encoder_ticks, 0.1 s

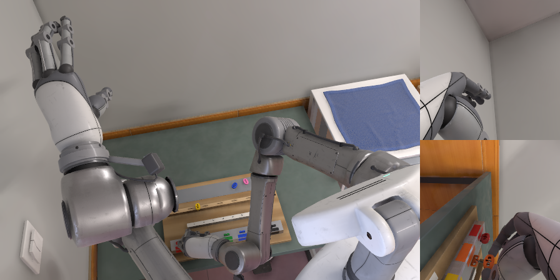R joints 74 18 -128 107 -7 -89 76, 543 12 61, 71 -39 -59, 53 85 7, 9, tips 17 33 122, 18 68 123, 7 48 70, -11 46 61. L joints 83 10 15 137 17 -102 37, 504 148 852, 76 -62 -17, -35 -19 -92, 104, tips 9 10 133, 25 -112 135, 6 -113 135, -11 -113 131. Torso joints 810. Base. Camera -7 313 1235, 52 -39 -76, -66 -75 -8
2896,2250,589,3268,1966,1035,2912,9,17,33,122,18,68,123,7,48,70,-11,46,61,2997,2160,2213,3610,2245,892,2472,104,9,10,133,25,-112,135,6,-113,135,-11,-113,131,810,0,0,2048

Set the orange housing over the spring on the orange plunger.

2878,2259,605,3261,1955,1042,2891,0,17,37,120,19,65,122,7,48,70,-11,46,61,2997,2160,2213,3610,2245,892,2472,104,9,10,133,25,-112,135,6,-113,135,-11,-113,131,810,0,0,2048
